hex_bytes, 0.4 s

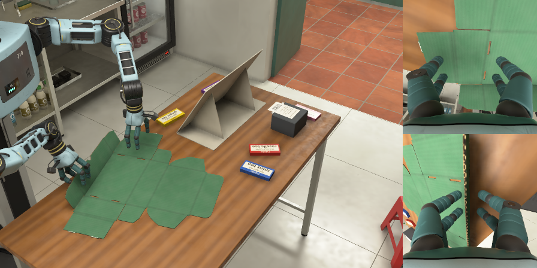R -439 1160 1241, 44 89 -13, -86 46 24, 27, tips 19 -21 131, 19 22 131, -19 22 131, -19 -22 131. L -253 1135 1455, 1 100 0, -26 0 -96, 91, tips 19 53 131, 19 -54 132, -19 -53 131, -19 53 131. Base. Camera 1984, 0 61 79, 100 0 0

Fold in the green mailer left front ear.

80B7FB80A8047E87F9DD780083A8008007C97FF8007C97FF8008377FF6D57A175D80B7E34617798007448058008BD8098008B7807800753805800800800
